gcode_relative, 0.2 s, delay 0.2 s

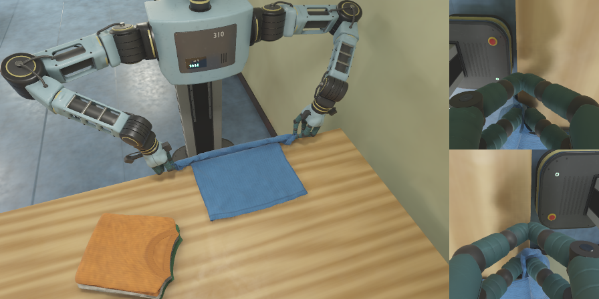R 334 -215 841, -6 21 -98, -100 0 6, 0, tips 19 -1 131, 19 8 133, -19 8 133, -19 -8 133. L 333 300 841, -5 -22 -97, 100 0 -6, 0, tips 19 4 131, 19 -5 133, -19 -7 133, -19 7 133. Base. Camera 839 -173 1567, -57 19 -80, 30 95 1

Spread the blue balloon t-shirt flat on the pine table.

T1 G91 G1 X9.6 Y-0.4 Z-5.8 A-1.6 B-1.1 C0.1 S0.0
T2 G91 G1 X9.0 Y0.4 Z-5.4 A1.8 B-1.0 C0.0 S0.0
